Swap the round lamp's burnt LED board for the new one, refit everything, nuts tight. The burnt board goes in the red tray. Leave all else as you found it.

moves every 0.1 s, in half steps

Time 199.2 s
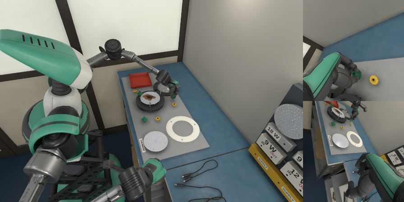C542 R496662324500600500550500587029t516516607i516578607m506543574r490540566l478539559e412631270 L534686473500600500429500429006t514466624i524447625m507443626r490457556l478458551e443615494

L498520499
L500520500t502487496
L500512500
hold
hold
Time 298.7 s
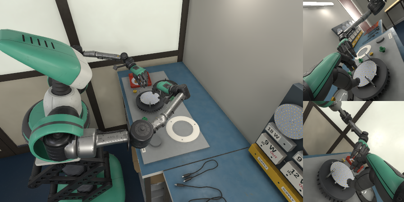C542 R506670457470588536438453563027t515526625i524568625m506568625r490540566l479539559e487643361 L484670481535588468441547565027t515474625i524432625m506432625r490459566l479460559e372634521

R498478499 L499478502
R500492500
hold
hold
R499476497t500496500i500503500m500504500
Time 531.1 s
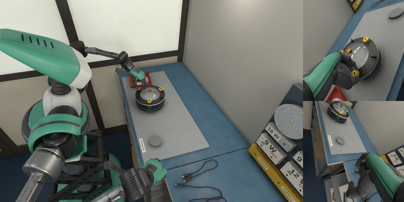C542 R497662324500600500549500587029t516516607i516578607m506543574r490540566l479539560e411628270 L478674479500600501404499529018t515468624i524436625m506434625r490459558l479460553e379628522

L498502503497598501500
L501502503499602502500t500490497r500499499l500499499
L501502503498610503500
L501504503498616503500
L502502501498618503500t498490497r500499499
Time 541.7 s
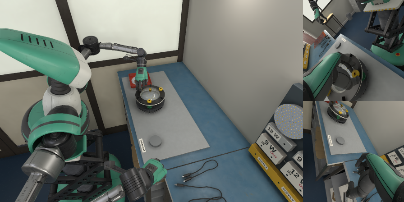C542 R497662324500600500549500587029t516516607i516578607m506543574r490540566l479539560e411627270 L479674479500600500508500600017t518470624i524437625m506437625r490460561l479461555e403620520

L502498501500538500500t498486496i499507498r500500497l500500498
L500500500500526500500t497484496i498509498m500509497l500499498
L500500500500500500500t496482494i498510497m500509496r500499497
Ll500499498
Ll500499499
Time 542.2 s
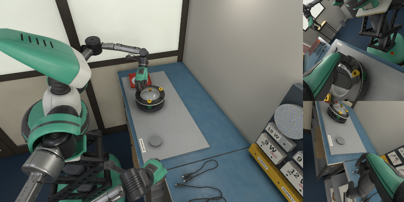C542 R497662324500600500549500587029t516516607i516578607m506543574r490540566l479539560e411627270 L479674479500600500518500598017t518469624i524437625m505438625r490459557l479460552e407620519

Lt496483494r499499499l500499499
hold
hold
L499500502500506500500t496482494i499509497r500498499
L500498500500512500500
L500498500500518500500
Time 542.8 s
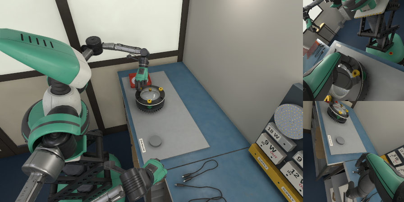C542 R497662324500600500549500587029t516516607i516578607m506543574r490540566l479539560e411627270 L479674479500600500524500597016t517469624i524437625m505438625r490457556l478459551e408620519

L500500500500520500500t495482494
L497500501500520500500
L497498501500518500500
L497498501502518501500t494483494
L497498501502516501500
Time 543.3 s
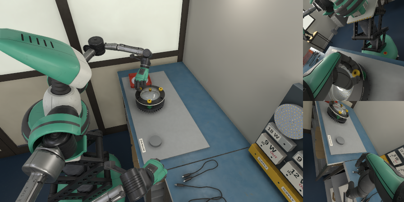C542 R497662324500600500549500587029t516516607i516578607m506543574r490540566l479539560e411627270 L479674479500600500540500592016t518469624i524437625m505439625r490457556l478459551e412620517

L497498501500512500500
hold
Lt492483494
hold
L498498499500500500500
hold
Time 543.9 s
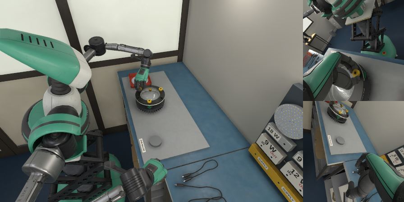C542 R497662324500600500549500587029t516516607i516578607m506543574r490540566l479539560e411627270 L479674479501600500542500591016t517469624i524436625m505439625r490457556l478459551e413620517

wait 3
Lt495490497i499506498m501504498
Lt500499500i500501500m500501500
Lt500501500i500499500m500499500
Lt499501500i500498500m500498500
L499500502t499502500i500498500m500497500
Lt499502500i500497500m500497500
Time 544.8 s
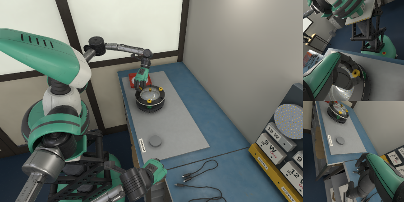C542 R497662324500600500549500587029t516516607i516578607m506543574r490540566l479539560e411627270 L479674479501600500542500591021t518472624i524434625m505437625r490457556l478459551e413620517

Lt499506500i500495500m500492500r500501502l500501502
Lt498505500m501491500r500502506l501502505
Lm501495500r500501504l500501504
Li499499500r500503504
Lr500502504l500500502
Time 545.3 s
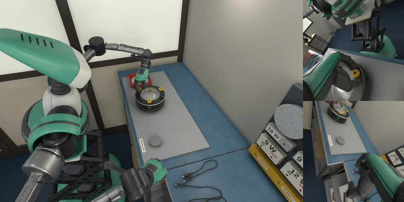C542 R497662324500600500549500587029t516516607i516578607m506543574r490540566l479539560e411627270 L479674479501600500542500591033t516477624i524429625m506428625r490459561l478460555e413620517

hold
hold
L498476499500502500500t499505500i500495500m501495500r500500502l501500502
L497452501502500501500t499511500i500489500m501490500r500499502
L497444498502492501500t500515500i500485500m500485500
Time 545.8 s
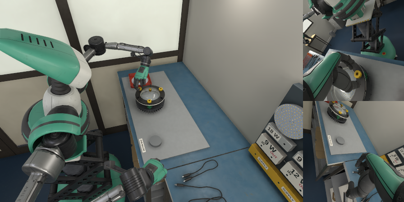C542 R497662324500600500549500587029t516516607i516578607m506543574r490540566l479539560e411627270 L479669479500600500543500590043t515482624i523424626m506424625r490461565l479460558e413618517

L497450494500480500500t500517500i500483500m500484500l500500501
L495464493500462500500t500518500i500483500m500483500l500501501
L495476493500448500500t500518499i500484499m500483500e452498514
L493482492500440500500t500514498i500489499m500486500e445500512
L493484489498440499500i500492498e444504513
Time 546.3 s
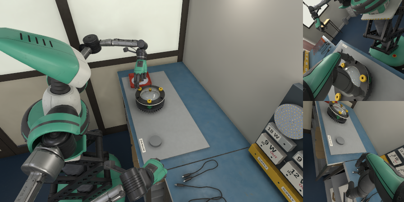C542 R497662324500600500549500587029t516516607i516578607m506543574r490540566l479539560e411627270 L478660477500600501507499600096t515509624i524398625m506397625r490460566l479461559e403617519

L493488489498440499500i500496499e445512512
L494482490501440498500
L493484489500438500500
L493484489500438500500
L493484489500440500500
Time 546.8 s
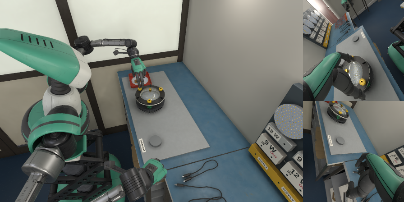C542 R497662324500600500549500587029t516516607i516578607m506543574r490540566l479539560e411627270 L476657475500600500457500590096t515512623i524394624m506394625r490460566l479461559e389620522

L494484490500440500500
L494484490500438500500
L493484489501438498500
L493484489501440498500
L495484488500440500500
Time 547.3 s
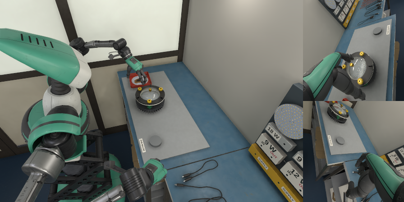C542 R497662324500600500549500587029t516516607i516578607m506543574r490540566l479539560e411627270 L474652472500600501412500548096t515512623i524394624m506394625r490460566l479461559e381623522

L495486488500438500500
L494486487500438500500e505480499
L493484489498438499500e514472496
L494482490500440500500
L494486490500448500500
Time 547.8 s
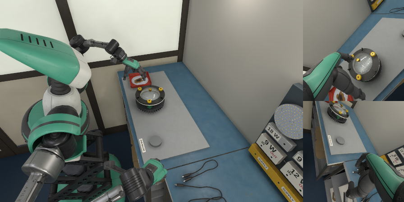C542 R497662324500600500549500587029t516516607i516578607m506543574r490540566l479539560e411628270 L473648469500600500400500493096t515512623i524394624m506394625r490460566l479461559e385617521

L496490491500460500500
L498494496500476500500
hold
hold
hold
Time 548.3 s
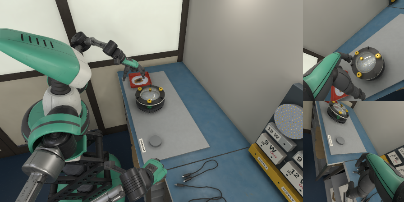C542 R497662324500600500549500587029t516516607i516578607m506543574r490540566l479539560e411628270 L472647468500600500404500473096t515512623i524394624m506394625r490460566l479461559e388614521

hold
hold
L500500500
hold
hold
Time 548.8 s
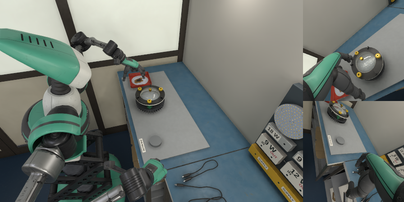C542 R497662324500600500549500587029t516516607i516578607m506543574r490540566l479539560e411628270 L472647467500600500404500474096t515512623i524394624m506394625r490460566l479461559e388614521

done
